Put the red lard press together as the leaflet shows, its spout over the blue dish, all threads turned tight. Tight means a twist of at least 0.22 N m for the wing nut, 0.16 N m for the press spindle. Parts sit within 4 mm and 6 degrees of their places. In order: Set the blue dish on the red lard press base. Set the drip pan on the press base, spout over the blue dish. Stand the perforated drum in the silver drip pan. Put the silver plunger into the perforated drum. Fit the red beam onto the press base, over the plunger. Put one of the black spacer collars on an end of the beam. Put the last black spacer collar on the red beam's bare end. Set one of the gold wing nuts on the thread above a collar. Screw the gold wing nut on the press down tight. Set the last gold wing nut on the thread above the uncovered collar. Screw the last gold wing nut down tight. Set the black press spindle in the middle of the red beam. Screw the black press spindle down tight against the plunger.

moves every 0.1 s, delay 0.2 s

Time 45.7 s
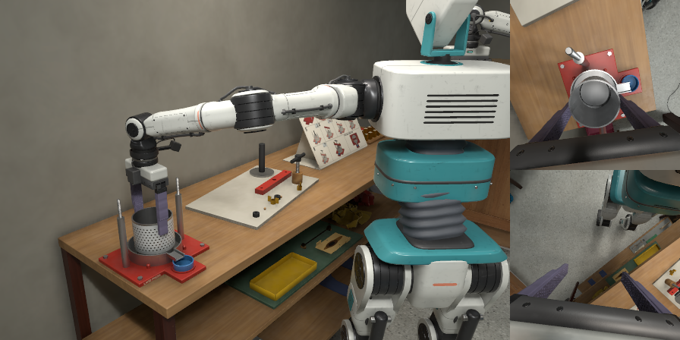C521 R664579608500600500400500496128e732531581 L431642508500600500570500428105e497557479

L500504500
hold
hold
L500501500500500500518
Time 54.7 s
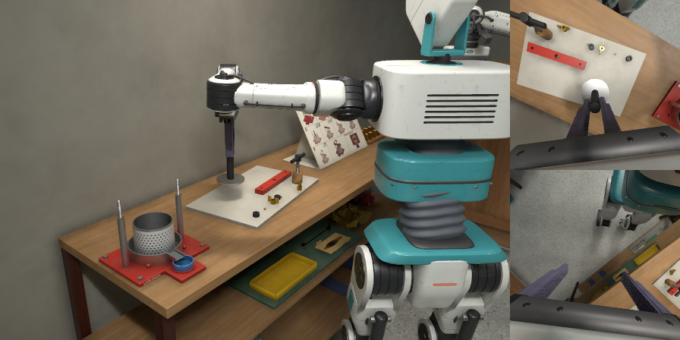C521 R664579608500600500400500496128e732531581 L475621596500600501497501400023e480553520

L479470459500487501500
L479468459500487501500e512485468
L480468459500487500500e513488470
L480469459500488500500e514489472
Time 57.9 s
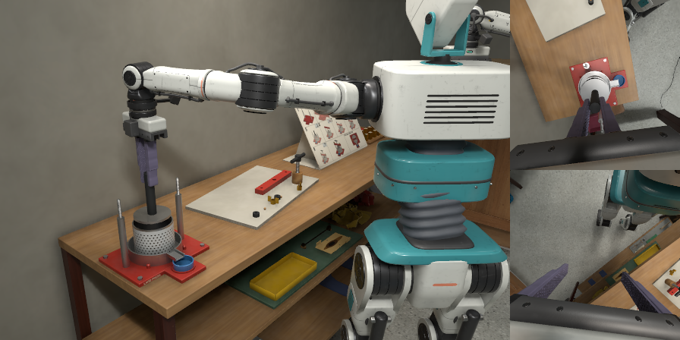C521 R664579608500600500400500496128e732531581 L432611509500600500570500428023e500545478

L500507501
L500506500
L500504500
L501502500
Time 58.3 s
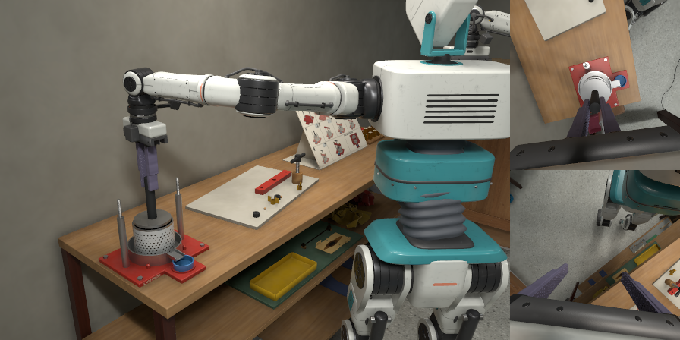C521 R664579608500600500400500496128e732531581 L432614509500600500570500428023e500548477

hold
hold
hold
L500507500
L500517500
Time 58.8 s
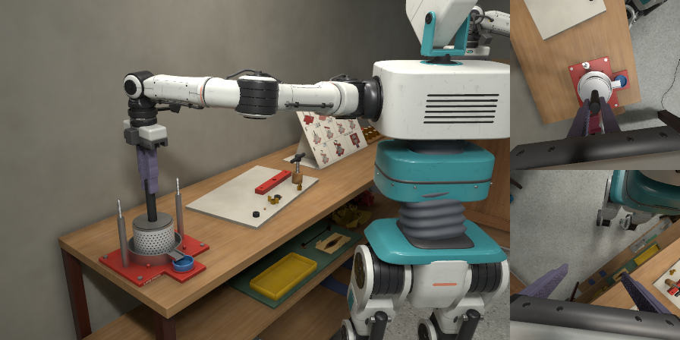C521 R664579608500600500400500496128e732531581 L432615509500600500570500428023e500548477

L500523500
L500524500
L501524500
L501523500
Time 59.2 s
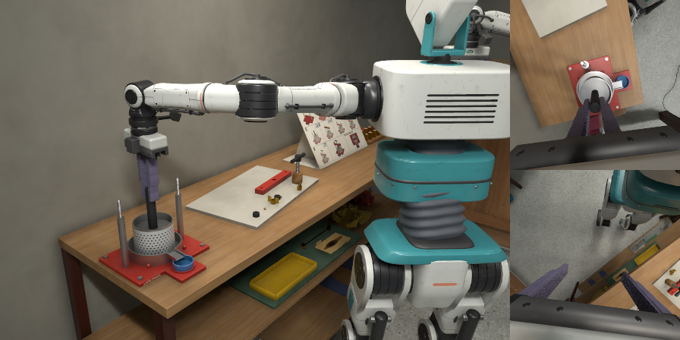C521 R664579608500600500400500496128e732531581 L432624509500600500570500428023e500551477

L500517500
L500510500
hold
hold
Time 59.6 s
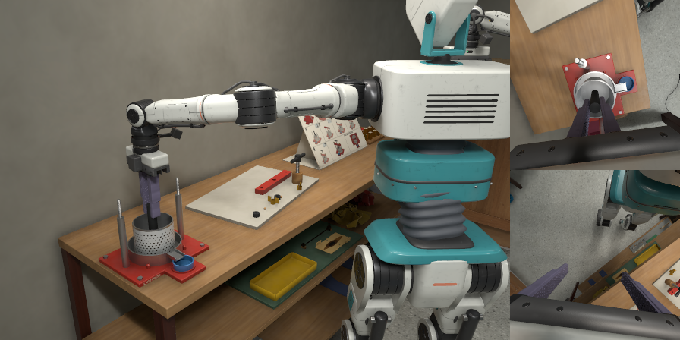C521 R664579608500600500400500496128e732531581 L432633509500600500570500428023e499554477

L500499500
hold
L500500500500500500523
hold
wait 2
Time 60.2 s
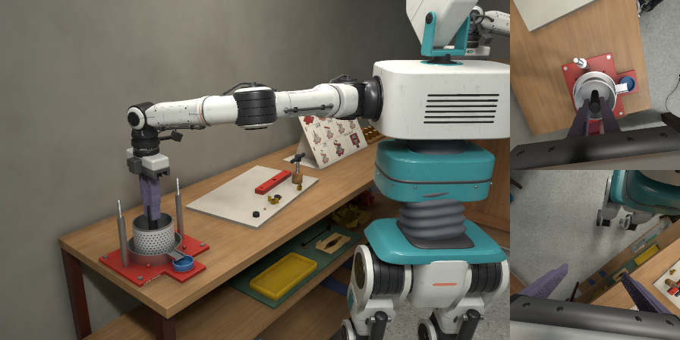C521 R664579608500600500400500496128e732531581 L432634509500600500570500428031e499554478

L500498500
L500488500e501499499
L501476500e502496498
L503463502
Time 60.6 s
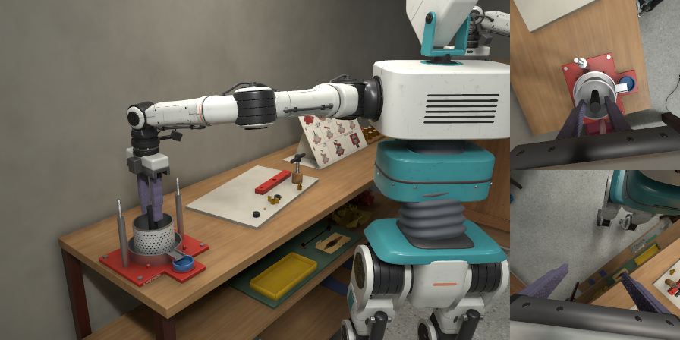C521 R664579608500600500400500496128e732531581 L432632509500600500570500428046e499554477

L504455506500499500500
L510456514
L517464523500499500500
L524478533500498500500
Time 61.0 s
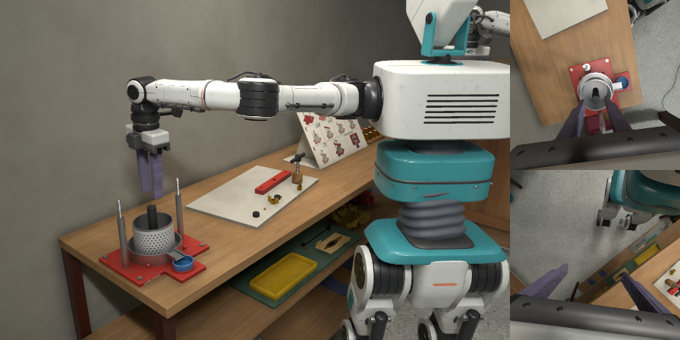C521 R664579608500600500400500496128e732531581 L434614512500600500571500429046e501547477

L529490541500498499503e499496502
L531497544500498499500e496500504
L531500545501498499500
L532502545501498499500
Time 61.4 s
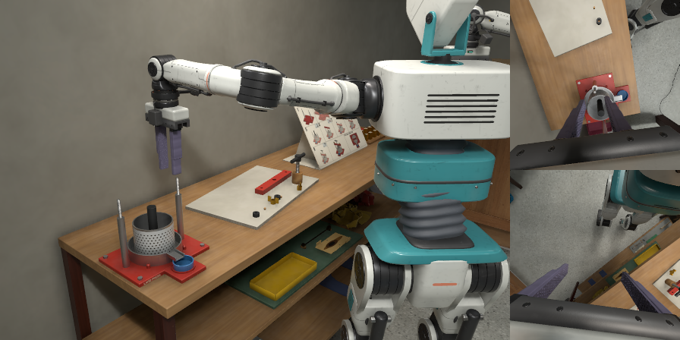C521 R664579608500600500400500496128e732531581 L446607529499600499573500431046e501544478

L532504545500497500500
L531507545500497500500
L531508544501497499503e485504520
L531508544501497499500e484506522
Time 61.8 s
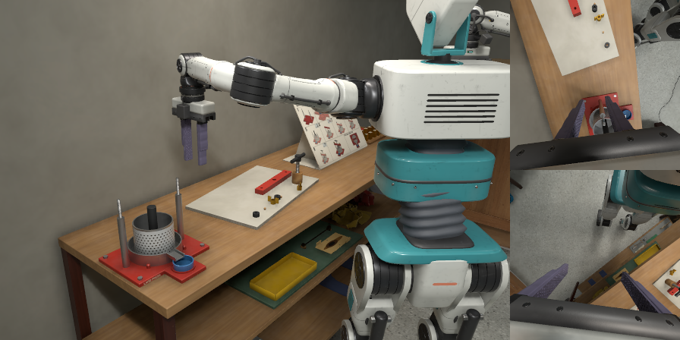C521 R664579608500600500400500496128e732531581 L462610551499600499576500435053e496542483

L531509544501497500500e483506526
L531509544501497500500
L531509544500497499500
L531509544500497499500
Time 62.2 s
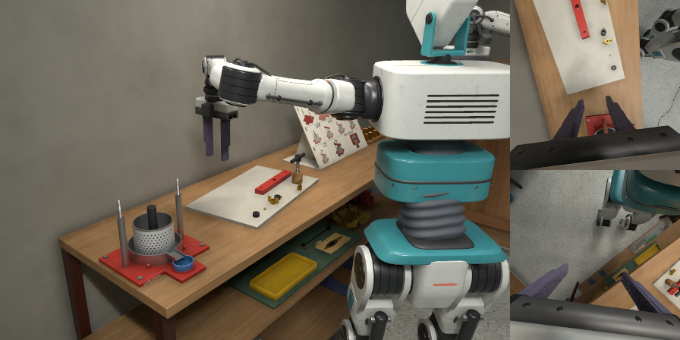C521 R664579608500600500400500496128e732531581 L474613569499600500578500438052e489545495

L531509544501497500503
L531509543501497500500
L531509544501497500500
L531510544501497500500
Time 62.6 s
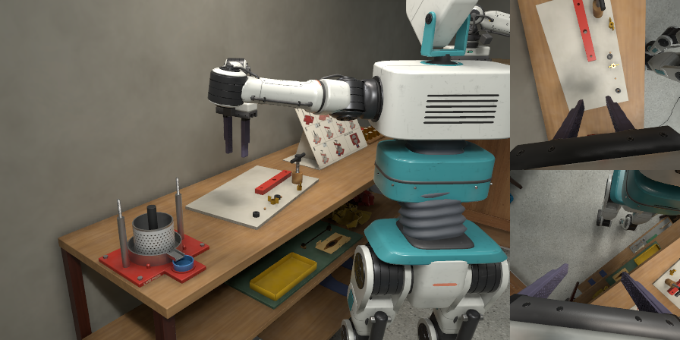C521 R664579608500600500400500496128e732531581 L488617588500600500581500441052e481551514

L531509544500497500500
L531509544500497500500
L531509544e506521551
L531510543501498500500e511517550
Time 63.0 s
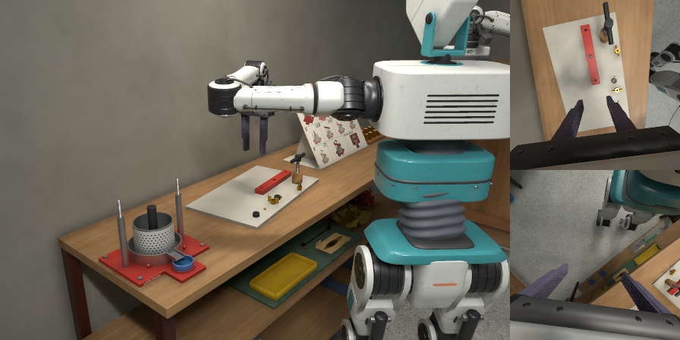C521 R664579608500600500400500496128e732531581 L501621608500600499584500445055e480563537

L529510541501498500500e514517546
L523515532
L516518524501499500500
L509517513
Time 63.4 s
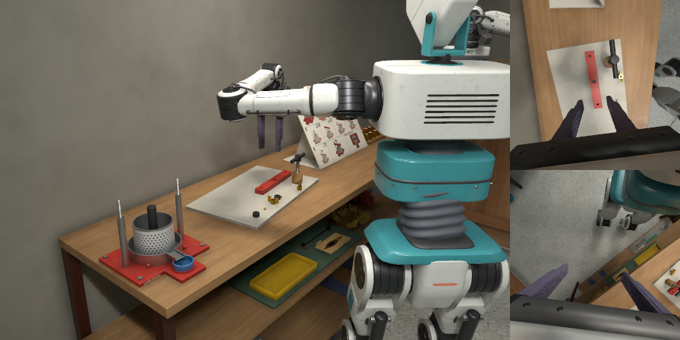C521 R664579608500600500400500496128e732531581 L514626625500600499585500447055e485570557

L504513506
L502507502
hold
hold
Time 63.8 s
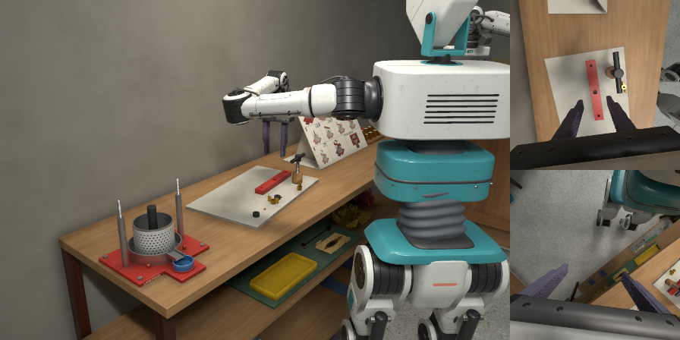C521 R664579608500600500400500496128e732531581 L517632629500600500585500448055e487573560

hold
hold
L499508500
L499517500
L499523500
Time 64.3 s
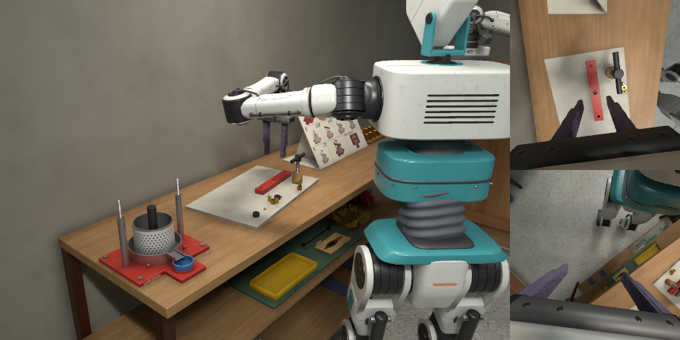C521 R664579608500600500400500496128e732531581 L516634629500600500585500448055e487573560

L500524500
L500525499
L500525500
L500525500
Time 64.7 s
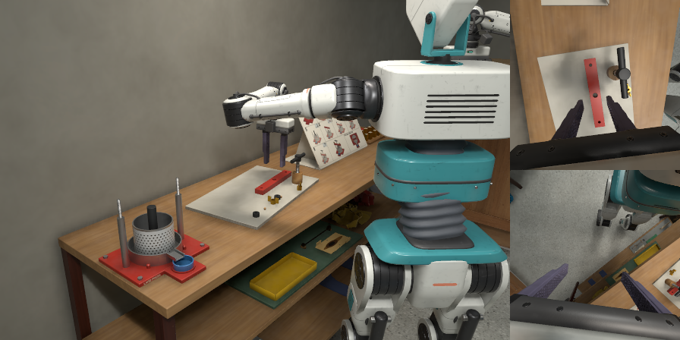C521 R664579608500600500400500496128e732531581 L516644629500600500585500448055e488576559

L500524500
L499522500
L500521500
L500515500
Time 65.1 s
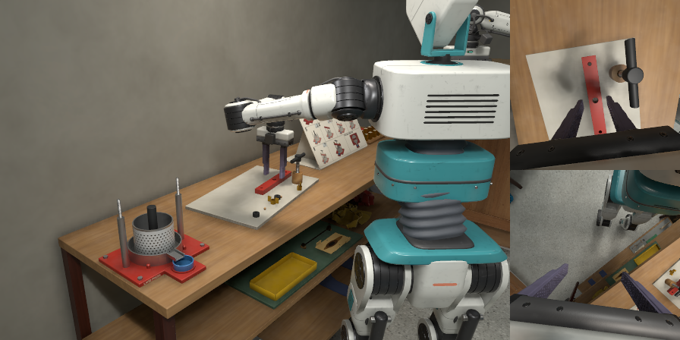C521 R664579608500600500400500496128e732531581 L516655629500600500585500448055e488580560

L500510500
hold
hold
L500500500500500500460
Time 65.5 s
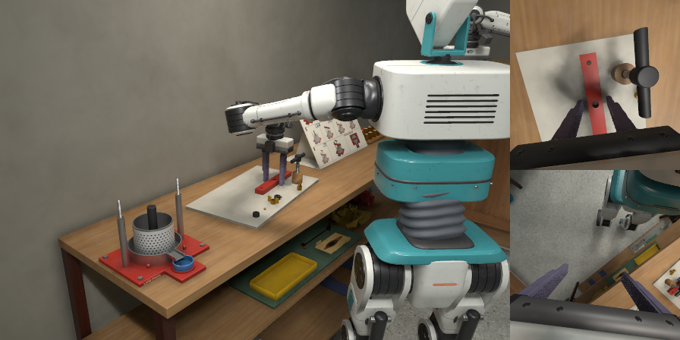C521 R664579608500600500400500496128e732531581 L516660629500600500585500448055e489581560

L500500500500500500460
L500500500500500500460
L500500500500500500460
L499500500500500500466
hold
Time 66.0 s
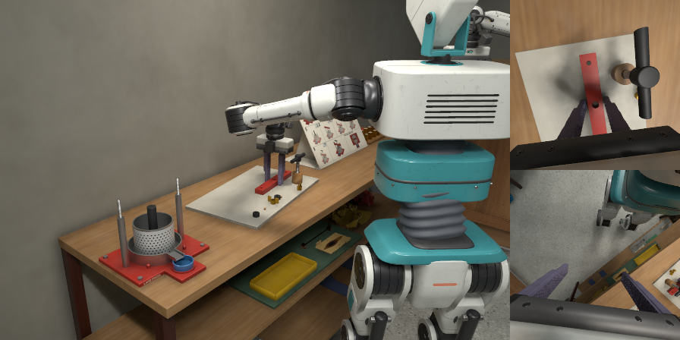C521 R664579608500600500400500496128e732531581 L516660629500600500585500448034e489581560

hold
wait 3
L499489500
L499477500
L501461502
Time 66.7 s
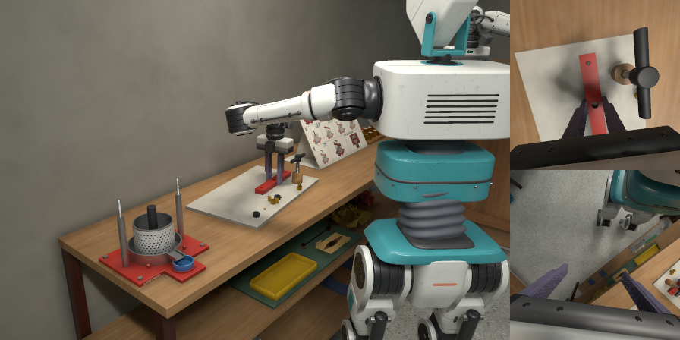C521 R664579608500600500400500496128e732531581 L516659628500600499585500448034e489581559

L502449501
L501444500
L499446498500499500500
L496454493500495500500
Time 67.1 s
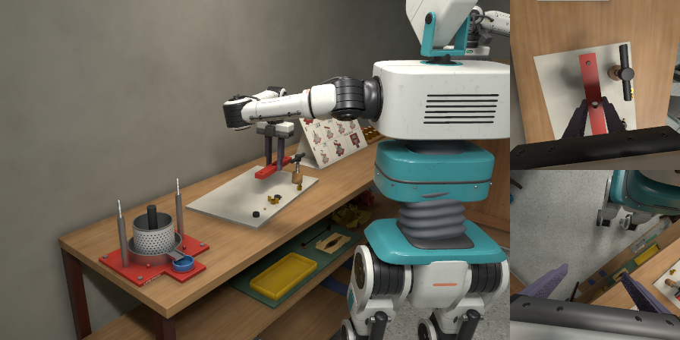C521 R664579608500600500400500496128e732531581 L516639629500600500585500448034e487575559

L491462486500491500500
L483473474500486500500
L477481464500481500500
L474486458500478500500
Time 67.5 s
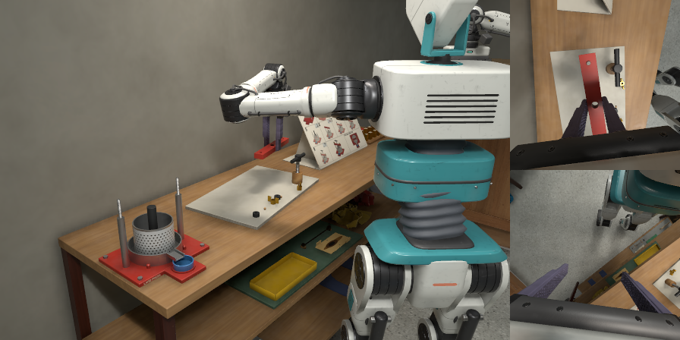C521 R664579608500600500400500496128e732531581 L512623622500600500592500460034e484569554

L473488457500475500500
L472489457500473500500
L472488457499471500500
L473488457499469500500
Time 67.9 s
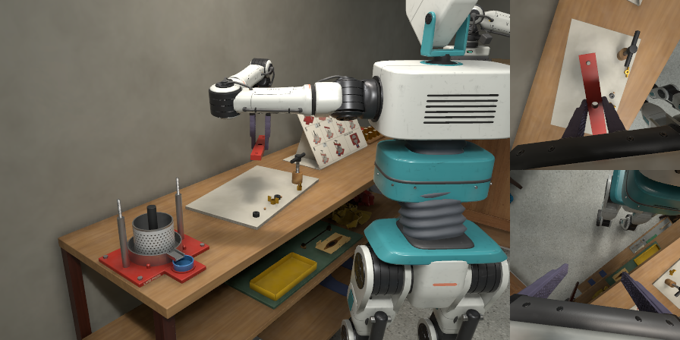C521 R664579608500600500400500496128e732531581 L500618604500600501600500497034e479560531

L473488457500468500500e508477451
L472488456500467500500e511482453
L472488457499466500500e514482456
L473488457499465500500e517482459
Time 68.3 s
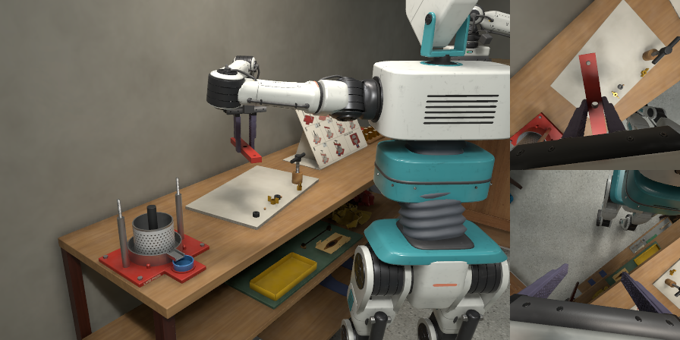C521 R664579608500600500400500496128e732531581 L487614584500600501589500546034e483550509

L473488457499465500500e519486461
L472488457500465500500e520488465
L472488456500465500500e521489468
L472489456499465501500e521489472
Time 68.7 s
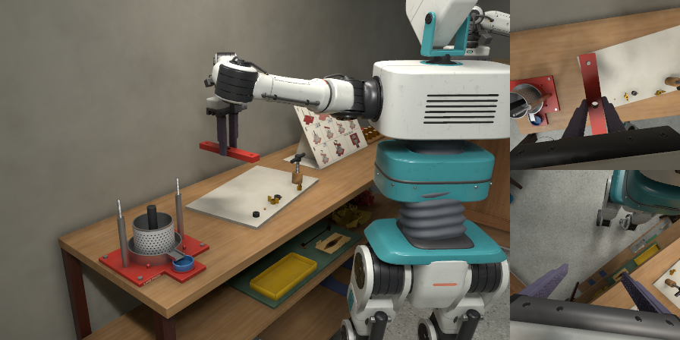C521 R664579608500600500400500496128e732531581 L473609563501600501546499589034e491543491

L473491457499465501500e520491476
L473493457499466500500
L472494457500468500500
L472494456500469501500
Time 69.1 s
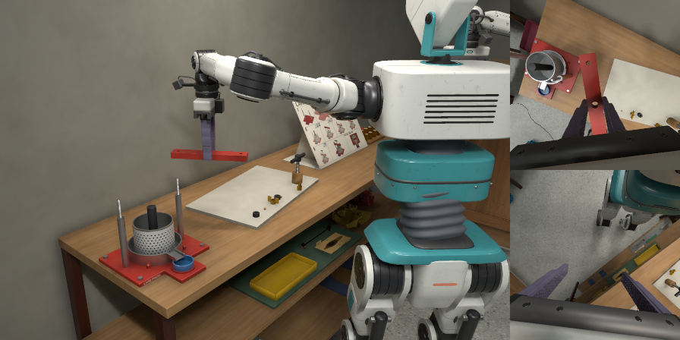C521 R664579608500600500400500496128e732531581 L461606543501600500493500600034e500539480

L472494456499470501500
L472494456499472500500e508498493
L472495457500474500500
L473496457500476501500
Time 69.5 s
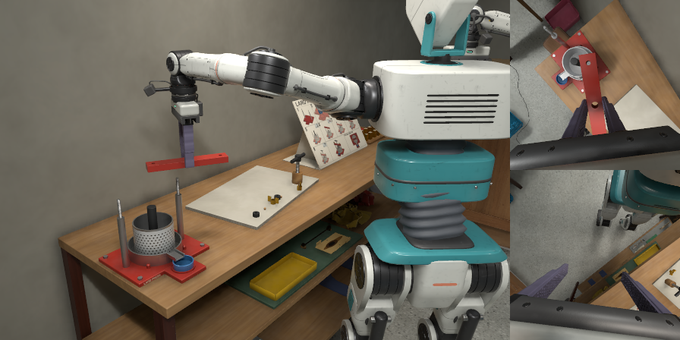C521 R664579608500600500400500496128e732531581 L450605526501600500454500589034e506537475

L475497460499479501500
L479503468499484500500
L485509477499489500500
L491510487499493501500
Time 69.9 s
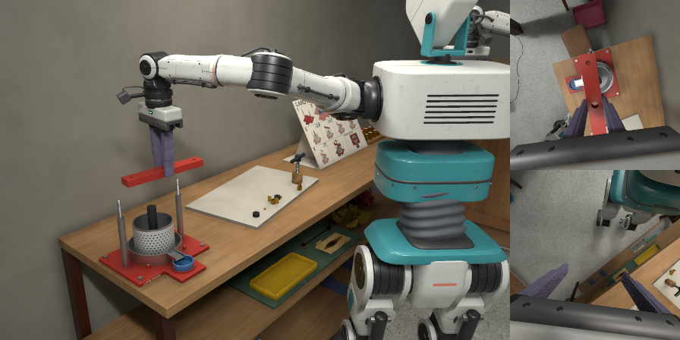C521 R664579608500600500400500496128e732531581 L439606508501600501428500569034e506537475

L496508494500496501500
hold
L501499500
hold
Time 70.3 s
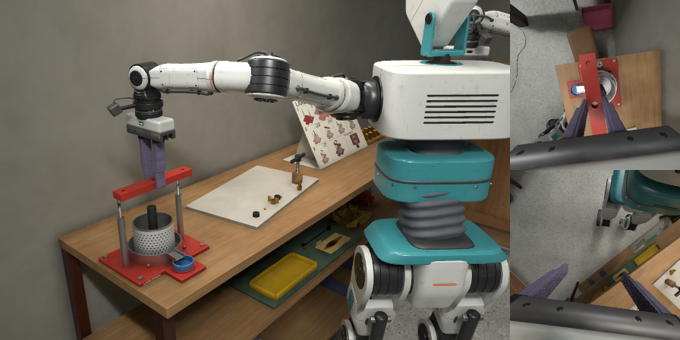C521 R664579608500600500400500496128e732531581 L436610505500600500423500564034e505539475

hold
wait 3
L495498505
L490499509e489505509
L489500511
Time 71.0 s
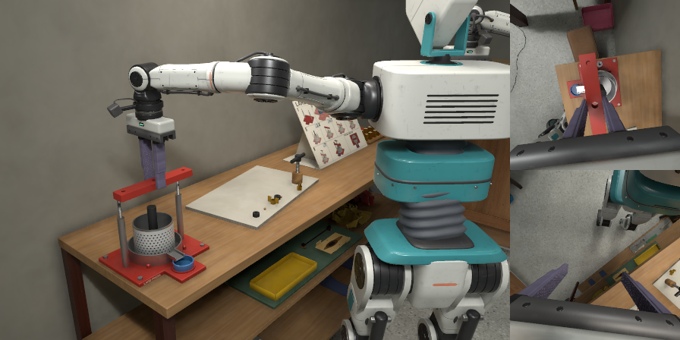C521 R664579608500600500400500496128e732531581 L436610505500600500423500564034e505539475

L491500509
L495502505
L498504502
L500505500
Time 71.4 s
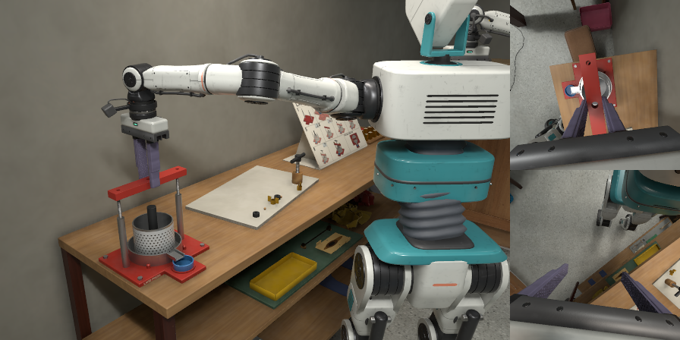C521 R664579608500600500400500496128e732531581 L432612509500600500423500564034e501541479

L501504500
L501501500
hold
hold
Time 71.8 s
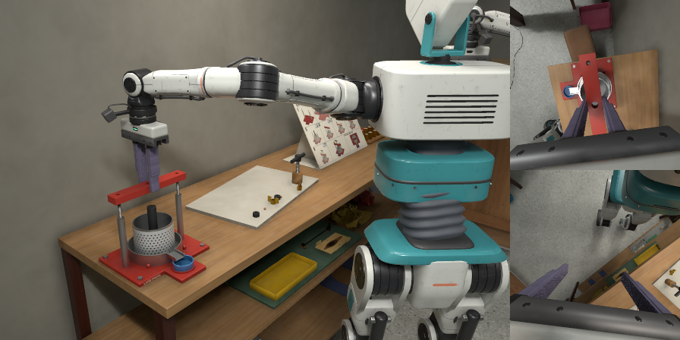C521 R664579608500600500400500496128e732531581 L431614509500600500423500564034e500542479

L501506500
L501514500
L500518500
L500518500
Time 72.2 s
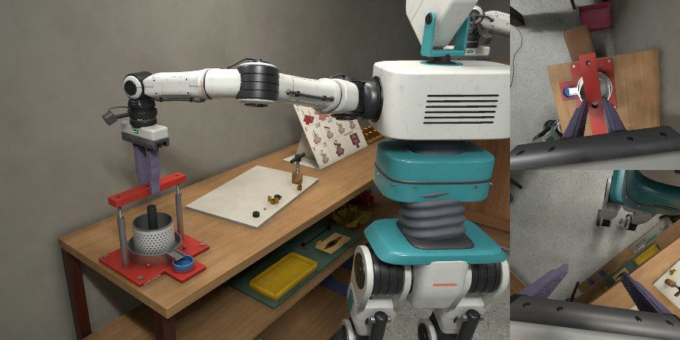C521 R664579608500600500400500496128e732531581 L432618509500600500423500564034e500543479

L500514500
L501507500
L501501500
hold
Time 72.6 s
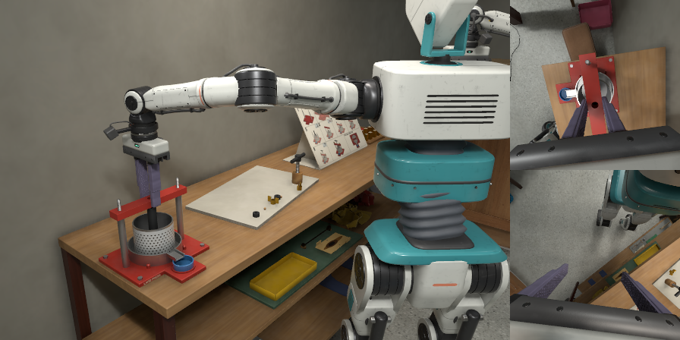C521 R664579608500600500400500496128e732531581 L431625509500600500423500564034e499545479

hold
L500500500500500500520
hold
hold
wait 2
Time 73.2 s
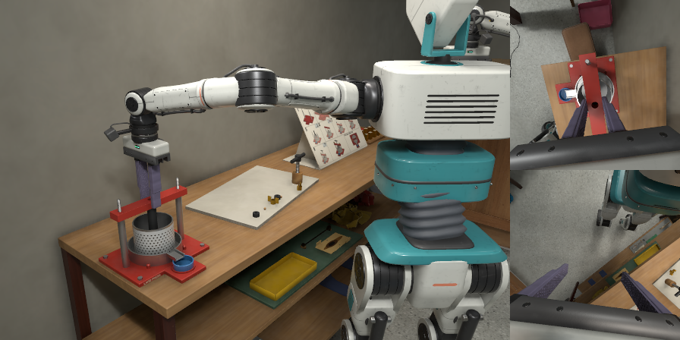C521 R664579608500600500400500496128e732531581 L431625509500600500423500564044e499545479

hold
L501498500
L501489500
L501478502e502495499
L505468507500503500500e504492498
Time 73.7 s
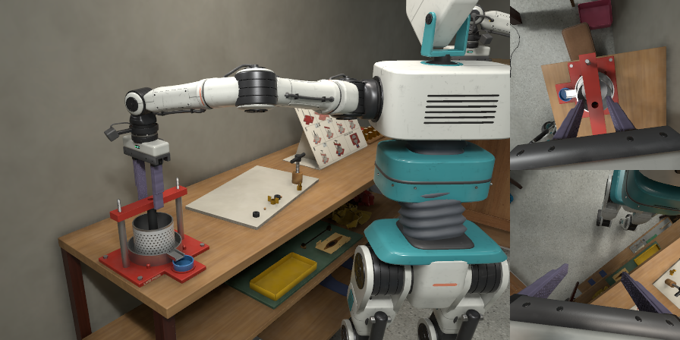C521 R664579608500600500400500496128e732531581 L432624509500600500423500564054e500544479

L512464513500507500496
L521472523500511500500
L529483532500515500492
L533493538500517499500
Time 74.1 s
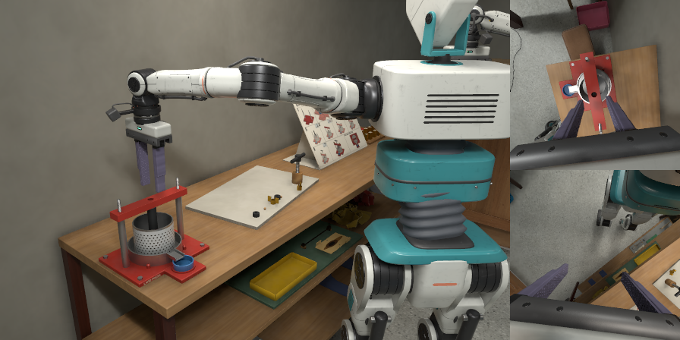C521 R664579608500600500400500496128e732531581 L435611514499600500428499569054e502539478

L535498540500518499497
L536501540500520499500e498502501
L536503540500520499497e495504503
L535507540501519499500e492504507
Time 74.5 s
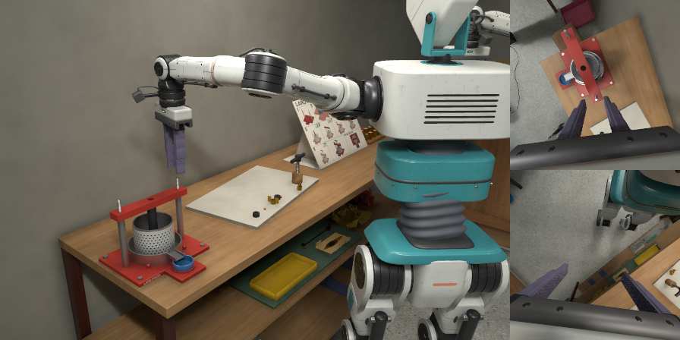C521 R664579608500600500400500496128e732531581 L450608530499600500449500586043e503537477

L534511539501518499500e490504510
L531513535500515500500e489504511
L527513530500511500500
L520510523501507499500
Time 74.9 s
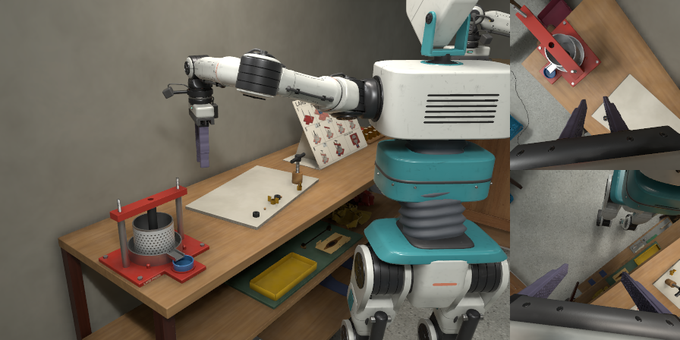C521 R664579608500600500400500496128e732531581 L466611548500600500476500597040e499539482

L513507516501504499500
L507503508
hold
L500500500
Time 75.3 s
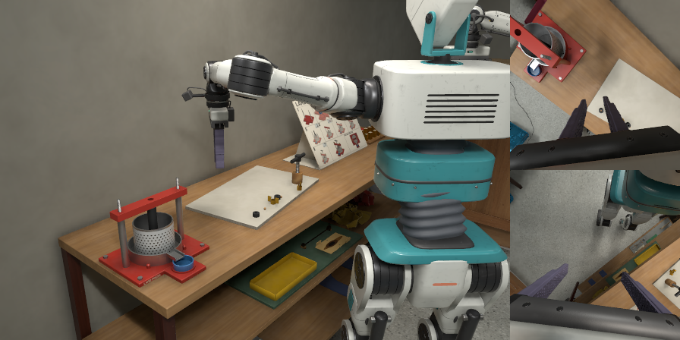C521 R664579608500600500400500496128e732531581 L473615557500600500485500599040e496539486

hold
hold
hold
B498500496
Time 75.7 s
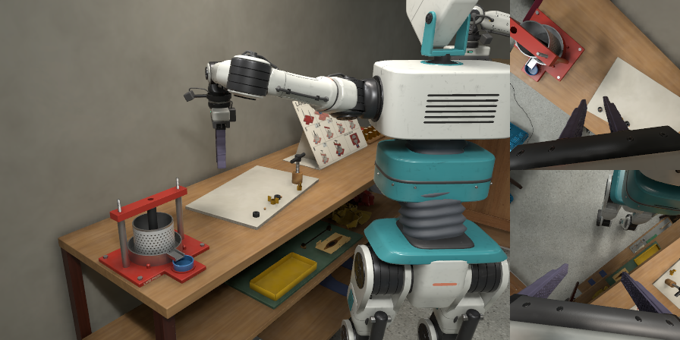C521 R664579608500600500400500496128e732531581 L474615557500600500485500599040e496539485

B492500483
B483500466
R501499498 L501499500500501500500 B475501452
B470502442
L500500500 B468502436
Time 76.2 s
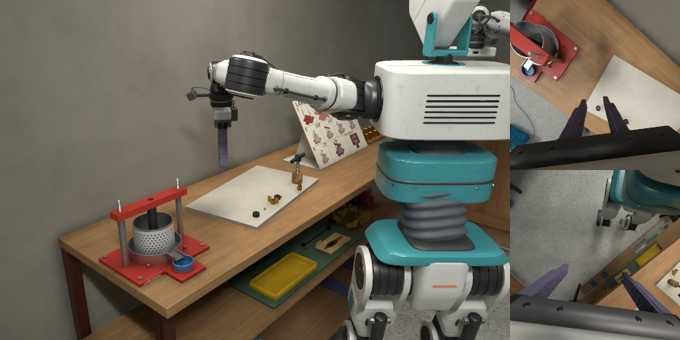C521 R671579600500600500400500503128e737531564 L477615562500600500492500600040e493540491

R500500500 B468502436
B471502441
B476501452
B483500467
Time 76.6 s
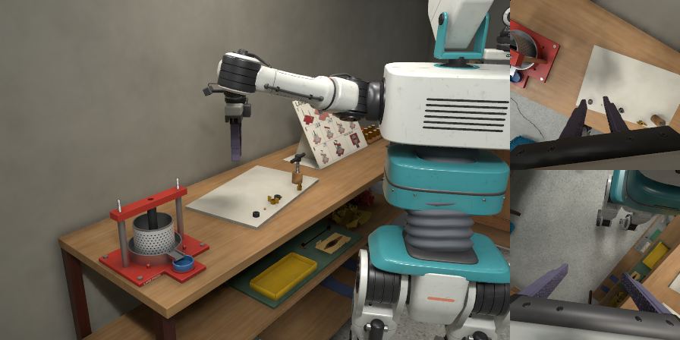C521 R685579573500600500403500523128e743531526 L487615575500600500513500599040e489540501

B492500484
R499501502 L499501500 B497501503
L499501500 B494500523
B487499541
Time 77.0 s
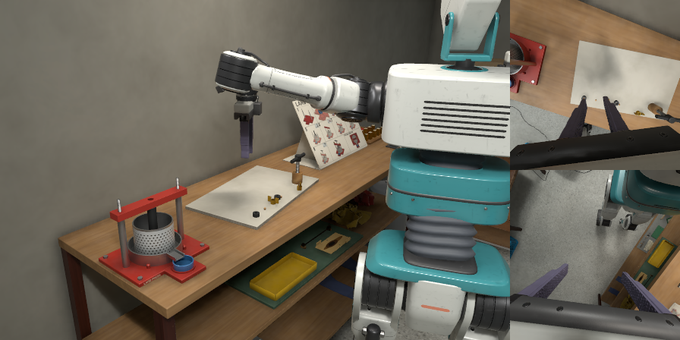C521 R689579561500600500405500531128e743531514 L492615579500600500521500598040e488539504

R499498498 L499499497501499500500 B482499553
L499499497 B480499559
B481499557
B484499548
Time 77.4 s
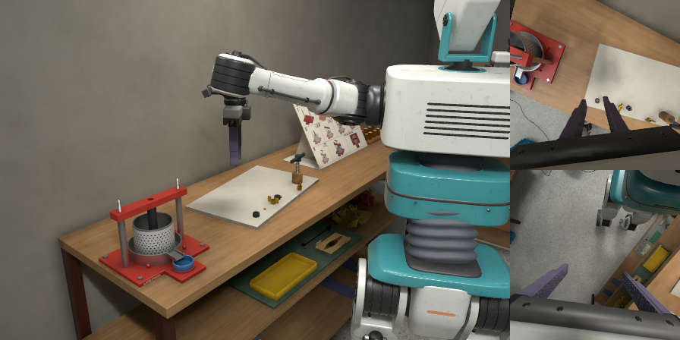C521 R677579565500600500402500518128e736531527 L480615556500600500507500600040e487539477

B489500533
B495500514
R501501501 L501500503
L501500503
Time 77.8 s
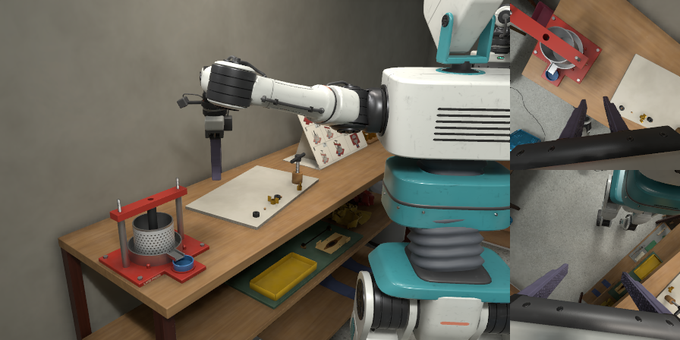C521 R666578566500600500400500505128e731531534 L472615531500600501494499600040e488539458

hold
hold
L505506506500502500500
L512512514500504500500
